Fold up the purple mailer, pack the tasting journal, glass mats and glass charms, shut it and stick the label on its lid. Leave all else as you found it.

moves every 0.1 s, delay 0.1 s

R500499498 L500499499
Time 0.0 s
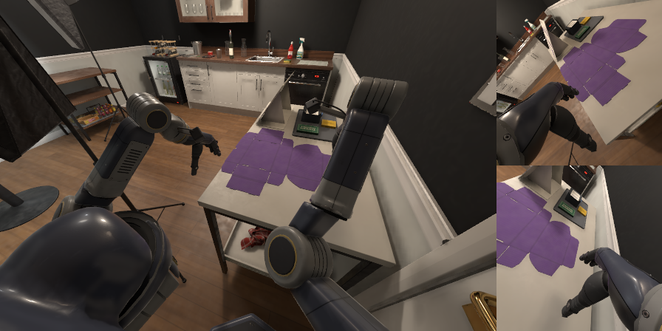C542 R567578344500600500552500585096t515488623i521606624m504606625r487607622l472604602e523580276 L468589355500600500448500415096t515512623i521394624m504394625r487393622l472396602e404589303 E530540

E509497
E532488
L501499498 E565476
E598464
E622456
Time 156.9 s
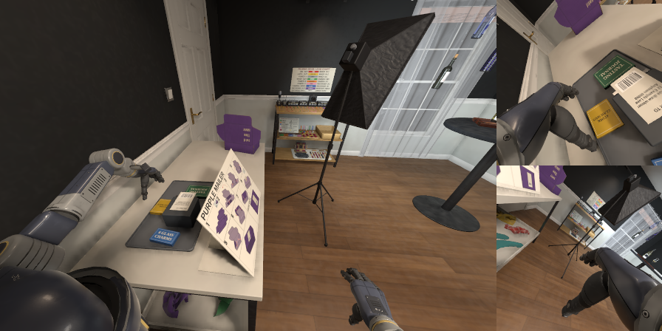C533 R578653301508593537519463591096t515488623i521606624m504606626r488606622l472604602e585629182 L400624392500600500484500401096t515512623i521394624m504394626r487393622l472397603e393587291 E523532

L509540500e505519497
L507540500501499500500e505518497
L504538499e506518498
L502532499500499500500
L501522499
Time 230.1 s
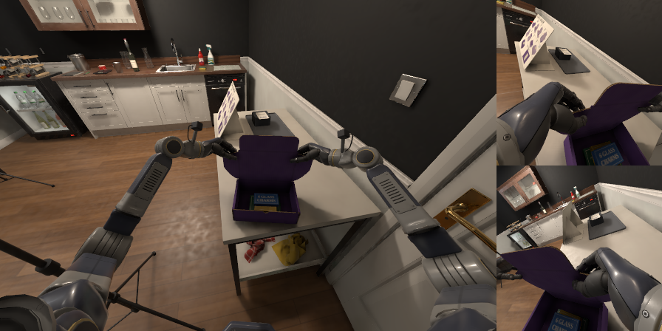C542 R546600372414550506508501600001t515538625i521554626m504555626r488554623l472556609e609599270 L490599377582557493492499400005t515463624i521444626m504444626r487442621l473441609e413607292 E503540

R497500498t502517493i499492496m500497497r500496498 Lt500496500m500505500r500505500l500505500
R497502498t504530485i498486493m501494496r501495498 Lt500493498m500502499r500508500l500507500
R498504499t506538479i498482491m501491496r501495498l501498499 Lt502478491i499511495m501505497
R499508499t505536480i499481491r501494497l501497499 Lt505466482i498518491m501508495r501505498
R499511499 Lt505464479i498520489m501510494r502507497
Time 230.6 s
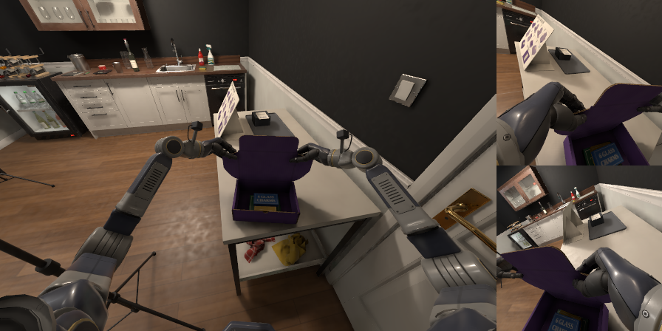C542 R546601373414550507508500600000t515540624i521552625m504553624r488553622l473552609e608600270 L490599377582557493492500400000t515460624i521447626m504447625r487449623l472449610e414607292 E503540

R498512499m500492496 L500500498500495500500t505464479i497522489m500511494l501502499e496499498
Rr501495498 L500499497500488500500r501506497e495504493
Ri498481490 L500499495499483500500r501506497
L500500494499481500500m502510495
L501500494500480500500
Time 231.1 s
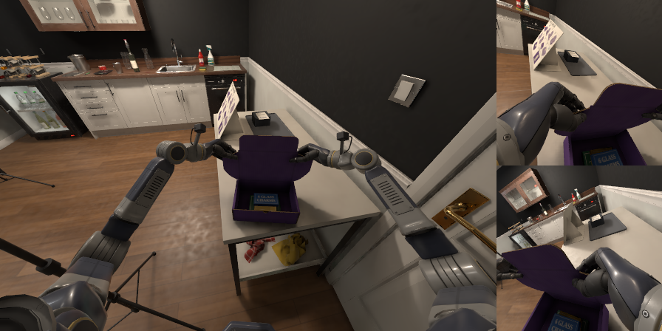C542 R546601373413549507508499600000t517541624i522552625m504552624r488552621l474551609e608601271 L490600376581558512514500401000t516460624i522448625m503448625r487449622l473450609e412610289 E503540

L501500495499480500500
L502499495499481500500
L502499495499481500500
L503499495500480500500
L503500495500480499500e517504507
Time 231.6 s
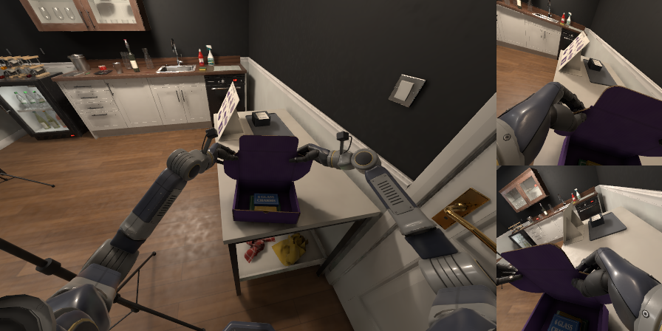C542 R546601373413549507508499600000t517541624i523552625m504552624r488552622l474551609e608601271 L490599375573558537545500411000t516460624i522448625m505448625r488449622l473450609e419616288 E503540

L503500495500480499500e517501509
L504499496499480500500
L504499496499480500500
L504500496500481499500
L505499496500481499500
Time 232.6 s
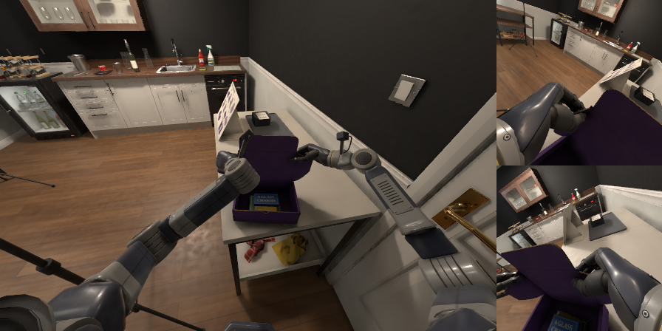C542 R546601373413549507508499600000t517541624i523552625m504553624r488552622l474551609e608601271 L492599373527558577594500467000t516460624i522448626m505448625r488449622l473450609e443611300 E503540

L506500499500481499500t505464480m500509495r501507496
L506499499500481499500
L506499500500480499500e539493502
L506498500500480499500e551503490
L504500499500488500500t502481492i498511495m500505498r501503499e542511483
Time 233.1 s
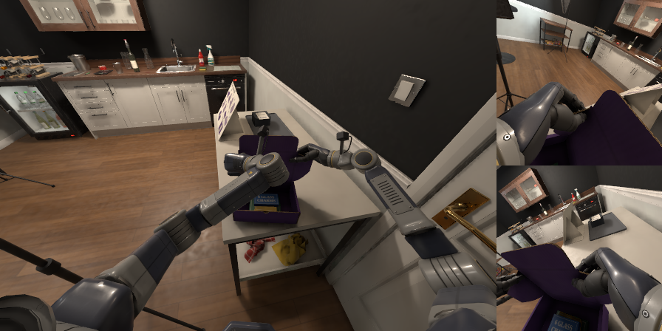C542 R546601373413549507508499600000t517541624i523553625m504553624r488552622l474551609e608600271 L494599373500558582600500500000t515460624i522448626m504448625r487449621l473450609e463608301 E503540

L501501498500501500500t501500500i500501500m500501500r500501500l500501500e517516483
L498501499500511499500t501502500i500499500m500499500r500499500l500499500e497517487
L497500500500514499500t501503500i501498499m500498499r500498499l499498500
L497500501500514500500t500503500i500496500m500497499r500496500l500497500
L497500500500513500500t500507500i500490500m500491500r499490500l499489500
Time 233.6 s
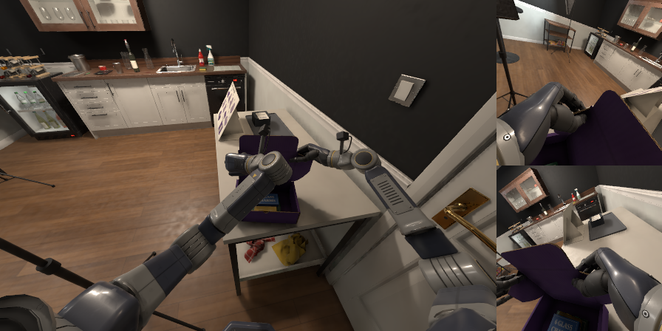C542 R546601373413549507508499600000t517541624i523552625m504553624r488552622l474551609e608601271 L494599373508558581600500490003t516462624i522445626m504445625r487446622l473448609e463616295 E503540

L496500499500514500500t500513501i499485500m500487500r500485500l501478499
R498510498 L494501499500514500500t500511500i499489499m500488500l501479499
L493501499500515500500t500504500i499497500m500496500r501495500l501491499
L491500498500517499500t500507500i500494500m500493500r501493500l500493499
L490500496500518499500l499497500
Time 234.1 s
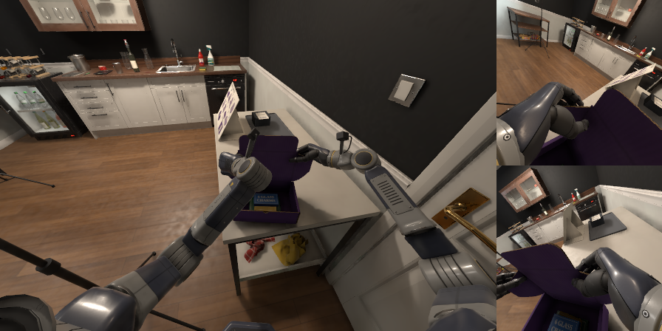C542 R546601373413549507508499600000t517541624i523552625m504553624r488552622l474551609e608601271 L492599372533558575592500460029t516475624i521431626m504431625r487430622l474425609e453623289 E503540

L490500496500518500500
L487500492500517500500t500505500i500496500m500496500r500496500l499498501
L480500485500515500500t500505500i500496500m500495500r500495500l500497501
L473500477500512500500
L466499470500510500500l500499500
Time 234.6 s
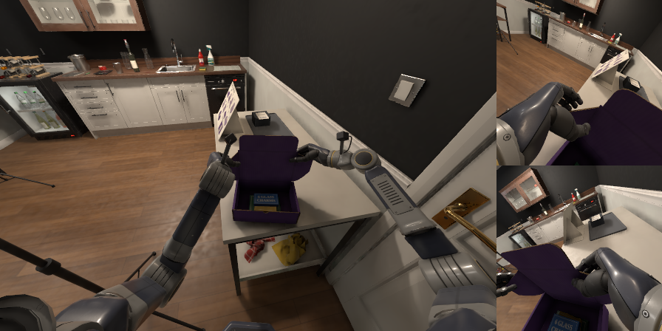C542 R546601373413549507508499600000t517541624i523552625m504553624r488552622l474551609e608601271 L485599367552558563577500436045t515483625i521423626m504423625r488422622l473420609e443630277 E503540

L471499474500507500500
L486500487e492505487
L497501498500501500500
hold
hold
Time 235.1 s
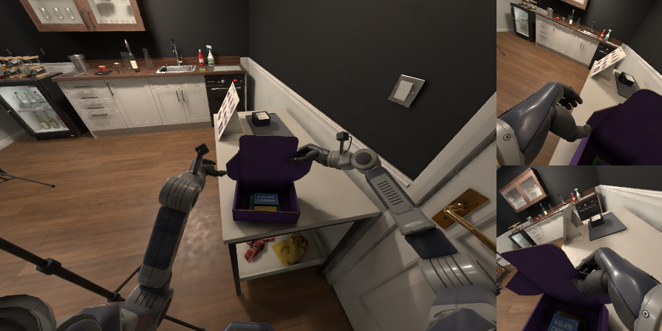C542 R546601373413549507508499600000t517541624i523552625m504553624r488552622l474551609e608601271 L476599358557558558571500430048t515484625i521422626m504421625r488421622l473419609e439633270 E503540

L499502505499508499500
L497504510499516499500
L495504512499519498500
L496504512499519498500
L497503513499519498500
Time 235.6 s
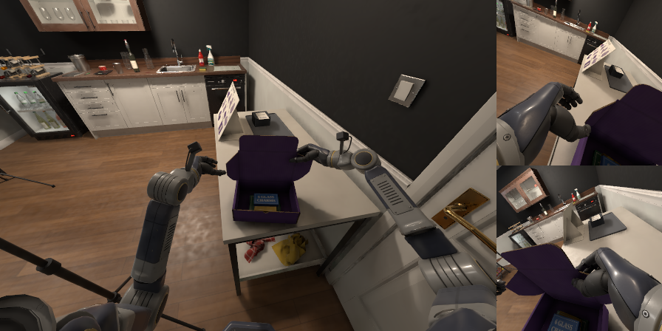C542 R546601373413549507508499600000t517541624i523552625m504553624r488552622l474551609e608601271 L475601362570557542553497416048t515484625i521422626m504421625r488421622l473419609e435632271 E503540

L497504513499519498500
L497504512499519498500
L498504512499519498500
L498504512500518498500
L498504512500518498500
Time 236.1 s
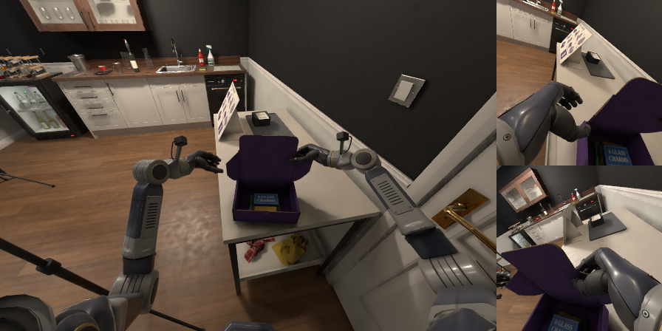C542 R546601373413549507508499600000t517541624i523552625m504553624r488552622l474551609e608601271 L475603368583555511516494402048t515484625i521422626m504421625r488421622l473419609e429627279 E503540

L498504512499519499500
L500503513499519499500
L504503513499516498500
L509502515500511499500
L517502517500506500500
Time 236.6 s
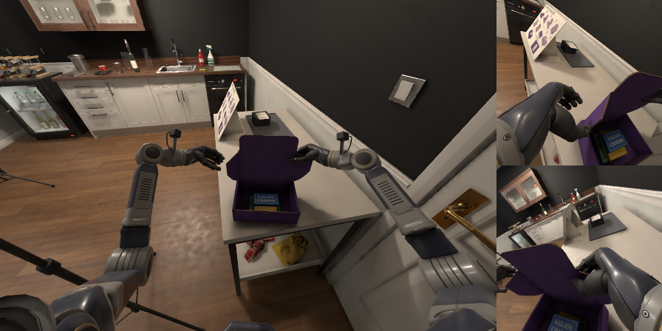C542 R546601373413549507508499600000t517541624i523552625m504553624r488552622l474551609e608601271 L476605375583553484485493401048t515484625i521422626m504421625r488421622l473419609e427617290 E503540

L524501516500501500500
L524500502503495498500
L521499487505490496500
L521499483504492497500e506520480
L523499488t500496500i500505500m500504500r500504500l500504500
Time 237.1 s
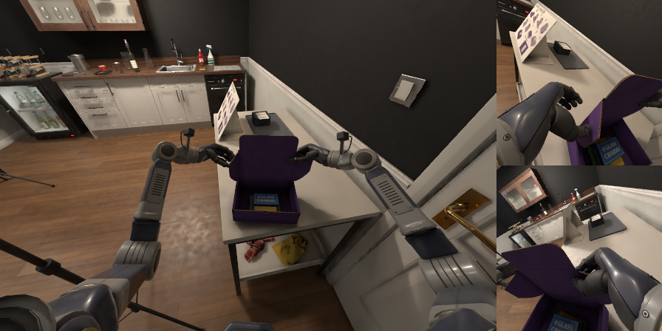C542 R546601373413549507508499600000t517541624i523552625m504553624r488552622l474551609e608601271 L487605375586550492492497400047t515483624i521422626m504421625r488421622l473419609e431622287 E503540

L518500495t500495500m500505500r500505500
L512501498t501495500i500505500m500505500r500505500l500504500
L509500500t501496500i500506500m500505500r500505500l500504500
L509500500t501496500i500505500m500505500r500505500l500504500
L508500501t501496500i500506500m500505500r500505500l500504500
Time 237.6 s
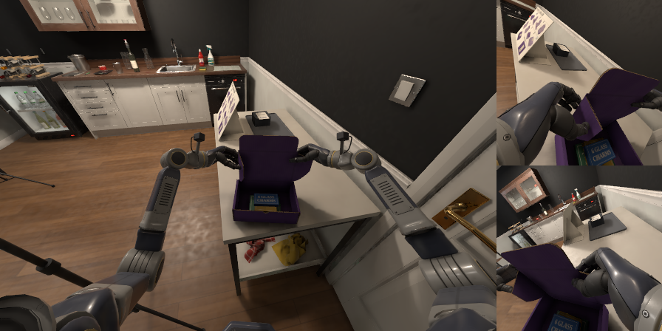C542 R546601373413549507508499600000t517541624i523552625m504553624r488552622l474551609e608601271 L495605373586550493493498400034t514478624i521430626m504428625r488428622l473425609e433622287 E503540

L508500501t501496500i500506500m500505500r500506500l500505500
L509500502t501501500i500501500m500505500r500505500l500505500
L510500502i500499500m500505500r500506500l500505500
L510500502m500505500r500506500l500505500
L509500503t502492499i500505499m500501500l500506500
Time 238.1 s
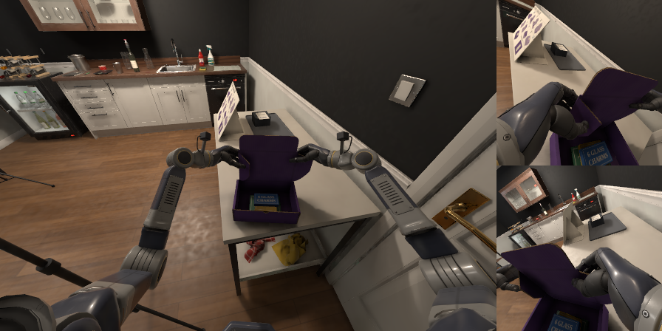C542 R546601373413549507508499600000t517541624i523552625m504553624r488552622l474551609e608601271 L499605374586550493493498400028t514477624i521433626m504436625r488436622l473433609e435622288 E503540

L509500503t502490498r500501499
L509500503i500506498m500500499r500502499l500503500
L506500503t502494499i500504499m500502499l500502500
L503500502t502495499r500501500
L502500501t501494499i500503500
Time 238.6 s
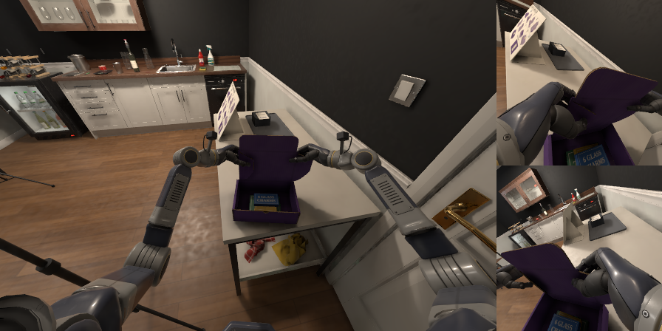C542 R546601373413549507508499600000t517541624i523553625m504553624r488552622l474551609e608601271 L503605375586550493493498400016t514469623i521440624m504438625r488440621l473439609e436621289 E503540

Lt501493499i500503500m500502500l500501500
Lt502493499i500503500r500501500l500502500
R500500500500500500500 Lt502492498i499504499m500503499l500503500
Lt502491498i499505499m500504499
Li500506498r500501500l500502500
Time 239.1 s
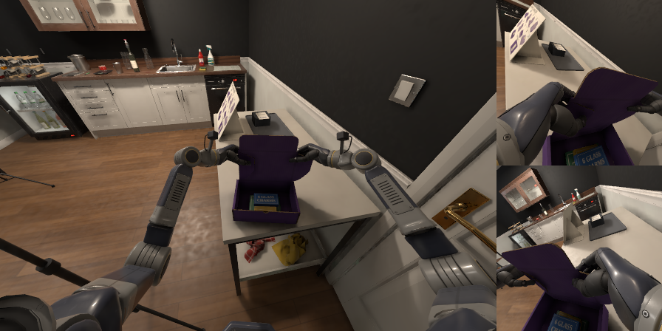C542 R546601373413549507507499600000t517541624i522553625m504553624r488552622l473551609e608601271 L504605375586550493493498400007t515463622i521443624m504441624r488441621l473441609e436621289 E503540

Lt501491498i500507498m500503500l500502500
Lt501489496i500508497m500504499r500501500l500502500
Lt502488496i499509497r500501500l500502500
Lt502486495i499510497m500505499r500502500
R499505497 Lt502485494i499511496
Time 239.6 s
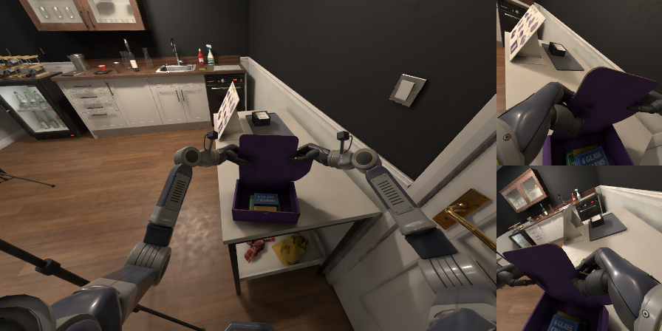C542 R546601373413549507508499600000t517541624i522553625m504553624r488552622l473550609e608601270 L503605375586550493493498400005t515463623i521444625m504443624r488442621l473443610e436621289 E503540

R498510496498501499500 L501499499t502483494i499512496m500505498r500502499l500502499
R498512496497500499500 L502499499t503481493i500512496m501506498r500502499
Lt503480492i500512495
Lt504478491i500513495m500506497
Lt504477491m500506497l501501500
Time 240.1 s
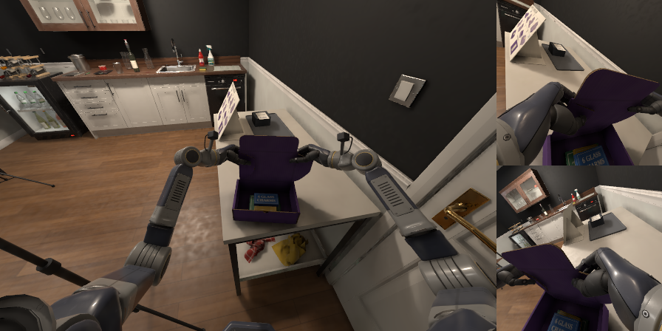C542 R546601373413549508508499600000t517541624i523553625m504553624r488552622l474551609e608601270 L504605376586550493493498400004t514463623i522445625m504444625r488443621l472444609e436621290 E503540

Rt503532483i497483492r500496498 Lt504476490
R498510498t501515494i498492497m500497498r500498499l500499500 Lt504475489i498514494m501506497
R498508498497500499500t500499500i501500500m500501500r500501500l500501500
R498505498t500498500i502501500m500502500r500502500l500502500 Lt504473488i498515493m500507497l500502499
R497502498t499497500i501503500m500502500r500503500l500502500
R498496499499500500500t499497500i500504500m500504500r500504500l500502500 Lt504472486i498516492m500508496
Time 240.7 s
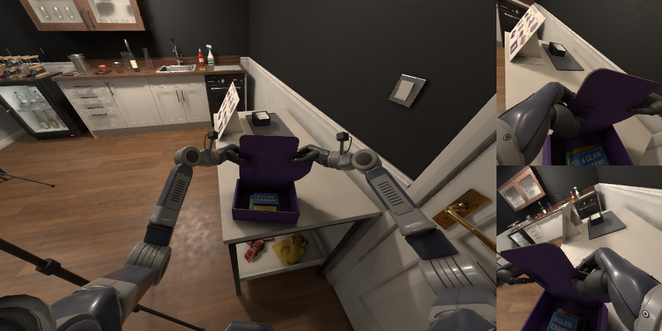C542 R546603372414550506508501600001t518538624i523554625m504555624r488554622l474553609e608601270 L504605375586550493493498400004t514463623i521445625m504444625r488443621l473444609e436621289 E503540

R500493498t499494500i500508500m500506500r500508500l498511500 Lt505471485i498517492r500502499
R508493498499501497500t498494501i499506500m500506501l499511500 L500500498500500500500
R519494498499501494500t498500501i498500500m500500501r500499500l499504500e509486500 Lt506470484i502519491m501510495l502502499
R521495498500500494500t498505500i499495500m500496500r500495500l499495500e509486499
R516496498500500495500t499507500m500495500l499495500e505491500 L499500499t506468483i503520491
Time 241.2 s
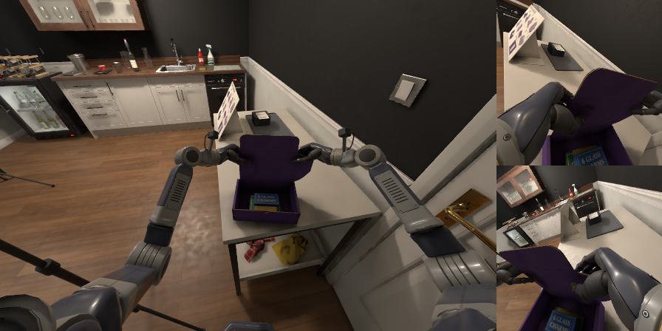C542 R551600372417555506509502600011t516534625i521560626m504560625r488560622l473562609e611596270 L504604375586550492492499400003t513462623i516445624m504444625r487443621l472444609e436621289 E503540

R508498498t500506500i500494500m500495500r500494500l500494500e502495501 Ll500501500
R502498499t500505500i500495500m500495500r500495500l500495500e500498502
Rt500505500i500494500m500495500r500495500
Rt501512496i499495498m501498499r500498499l500496500 Lt503472486i497516492m500509495r500501500
Rt503527488i498488494m501495497r501496498 Lt502477490i497513494m500507496
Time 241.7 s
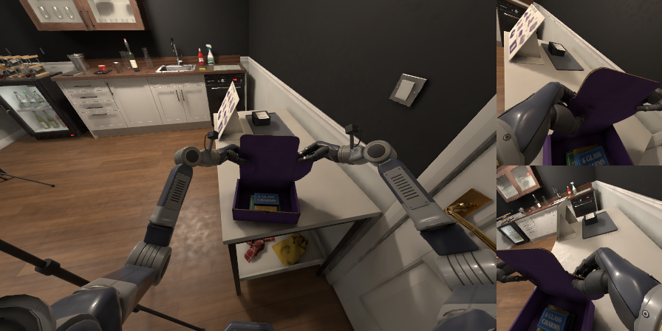C542 R554599371418557506509502600000t515539626i522554626m503554626r487553622l472553610e612594269 L504605375586550492492498400003t515463623i524445625m505444625r487443621l473443609e436621289 E503540

Rt505538478i498482490m501492494r501494497
R499500498500506500500t505538478i499480490m501490495l501498499
R499500496500514499500i499478489m501489494l501497499 Li497514494
R499500493500518499500
R498499493500519500500
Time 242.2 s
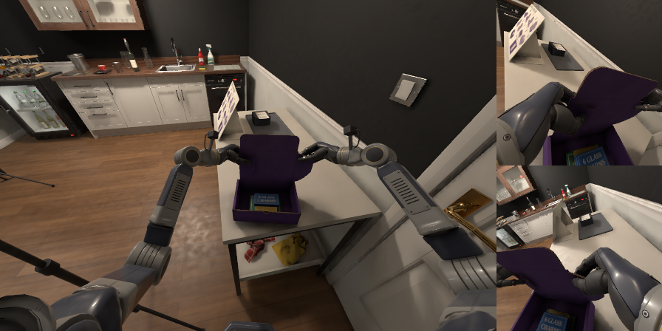C542 R554600371421558519525502597000t515542624i520554625m505554625r487553622l472551609e615594265 L504604375586550492492498400004t515462623i520444625m504444624r487443621l473444609e436621289 E503540

R498499494499519500500 Li500516493m500508496
R497500495499519500500
R497500495499520500500 Li499515493
R496500495500520500500
R496500495500520500500
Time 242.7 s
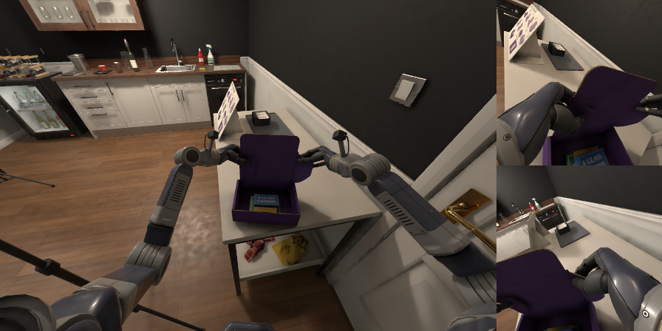C542 R553599369432559543554502584000t515542624i520554625m505553625r487552622l472551609e614597263 L504605375586550492492498400003t515463623i522444625m504444624r487443621l473444609e436621289 E503540

R496500495499520500500e487509513
R496500496499520500500e486506517 Lt503475489i499516493l501501500
R496500496500520500500e484506519 Lt504471486i499518492m501510495r501502500
R496499496500520501500e482505522 Lt504468483i499520490
R496499497500519501500e481502523 Lt505468483i501521490m501511494
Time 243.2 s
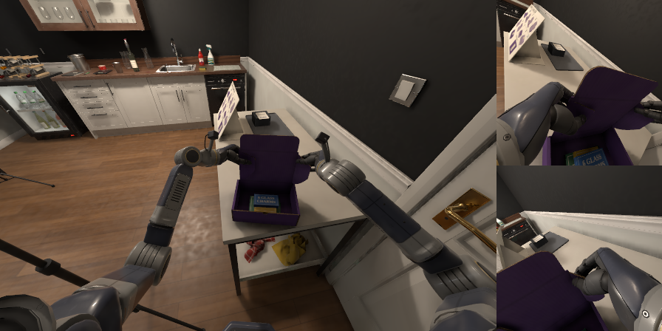C542 R552600368454559567583501556000t515542624i520554625m505553625r487552622l473551609e607601272 L504605375586550492492498400003t514462623i519444625m505444624r488443622l473444609e436621289 E503540

R495499497500519500500e479499525 Lr500503499
R495499497500520500500e477497527
R495499497500520500500e475496527
R495499498500520500500e474497525
R495499498500520500500e472495524
